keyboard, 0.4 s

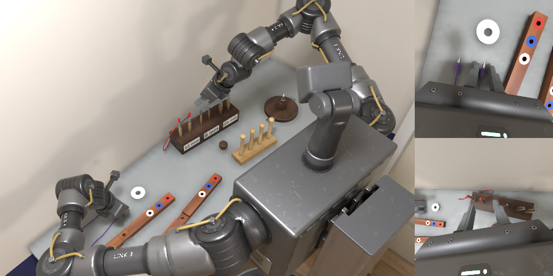R -14 1005 1012, -51 82 27, 47 0 88, 40. L -276 1222 704, 25 91 32, 81 -1 -59, 22. Base. Camera 1246, 1 77 64, 100 -1 0

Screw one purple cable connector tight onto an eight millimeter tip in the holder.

L> f5 x1
